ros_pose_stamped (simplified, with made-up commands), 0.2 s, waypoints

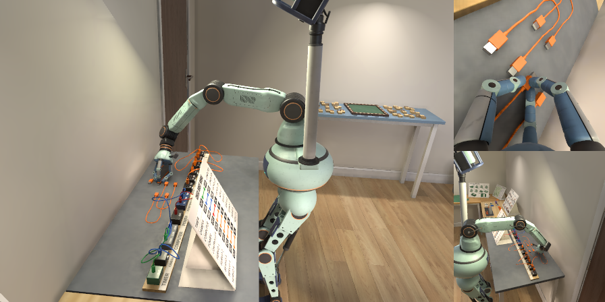R 608 92 18, 2 72 -70, 91 27 30, 9, tips 0 -15 146, 6 4 146, -12 9 146. Base. Camera 184 1525 843, 6 -91 -41, -100 -9 4
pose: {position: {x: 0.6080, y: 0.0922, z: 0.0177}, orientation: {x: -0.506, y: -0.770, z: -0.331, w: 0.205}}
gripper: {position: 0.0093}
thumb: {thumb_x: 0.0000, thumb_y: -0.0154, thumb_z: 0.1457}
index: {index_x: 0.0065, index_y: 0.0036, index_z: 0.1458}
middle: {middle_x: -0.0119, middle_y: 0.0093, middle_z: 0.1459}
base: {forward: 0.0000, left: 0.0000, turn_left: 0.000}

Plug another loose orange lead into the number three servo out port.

pose: {position: {x: 0.6080, y: 0.0923, z: 0.0147}, orientation: {x: -0.507, y: -0.770, z: -0.329, w: 0.205}}
gripper: {position: 0.0000}
thumb: {thumb_x: 0.0000, thumb_y: -0.0108, thumb_z: 0.1437}
index: {index_x: -0.0016, index_y: -0.0015, index_z: 0.1408}
middle: {middle_x: -0.0043, middle_y: 0.0023, middle_z: 0.1418}
base: {forward: 0.0000, left: 0.0001, turn_left: 0.000}
